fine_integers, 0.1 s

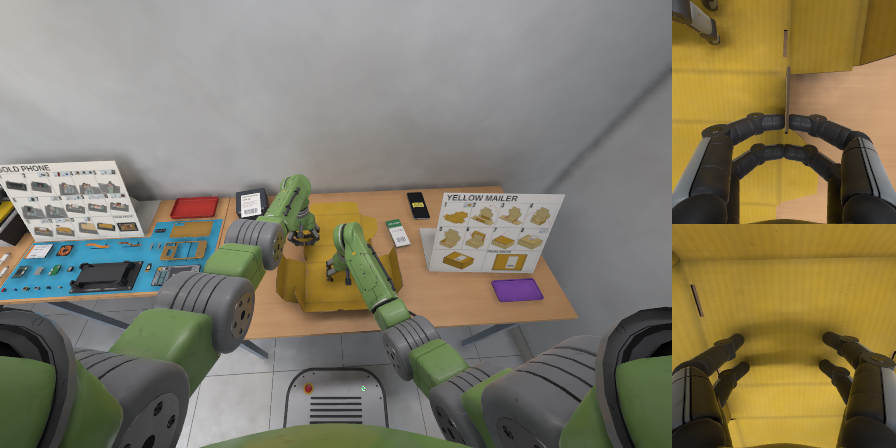R 472 -34 17, 1 1 -100, -5 100 1, 86, tips 19 -52 146, 18 51 146, -18 50 146, -18 -51 146. L 590 114 42, -17 -4 -98, -5 100 -3, 0, tips 19 9 130, 18 -5 130, -18 -5 130, -18 6 130. Base. Head 0 55. Camera 100 0 858, 57 0 -82, 0 -100 0
47163,-3407,1666,-826,31293,113,8643,1873,-5169,14637,1842,5073,14602,-1842,5005,14635,-1842,-5072,14569,58990,11353,4248,660,-29694,576,0,1852,892,13026,1842,-519,13045,-1842,-532,13049,-1842,606,13022,0,0,0,-7,9601

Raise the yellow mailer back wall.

46836,-3723,42,-803,31392,10,9003,1874,-5359,14640,1842,5269,14707,-1842,5288,14644,-1842,-5273,14678,59153,11276,4093,661,-29667,565,0,1851,308,12687,1842,457,12483,-1842,538,12431,-1842,-407,12407,1,-1,0,-5,9601
